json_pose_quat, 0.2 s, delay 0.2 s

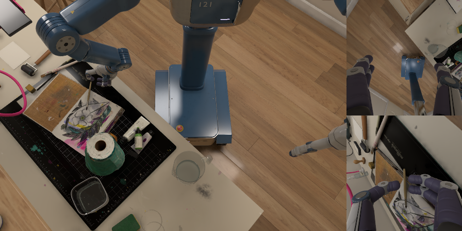R 190 -500 816, -1 -67 -74, 1 74 -67, 14, tips 0 -16 129, 12 15 130, -12 15 130. L 664 225 1273, 1 0 -100, 0 -100 0, 126, tips 0 75 145, 12 -74 147, -12 -74 147. Camera 831 -147 1896, -39 1 -92, 1 100 0
{"right": {"position": [0.190, -0.500, 0.816], "rotation": [0.002, -0.008, -0.934, 0.358], "gripper": 0.014, "thumb": [0.000, -0.016, 0.129], "index": [0.012, 0.015, 0.130], "middle": [-0.012, 0.015, 0.130]}, "left": {"position": [0.664, 0.225, 1.273], "rotation": [0.000, -1.000, 0.000, -0.006], "gripper": 0.126, "thumb": [0.000, 0.075, 0.145], "index": [0.012, -0.074, 0.147], "middle": [-0.012, -0.074, 0.147]}}

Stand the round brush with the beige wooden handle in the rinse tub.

{"right": {"position": [0.192, -0.527, 0.786], "rotation": [0.004, -0.013, -0.934, 0.358], "index": [0.012, 0.016, 0.131]}, "left": {"position": [0.664, 0.225, 1.272]}}
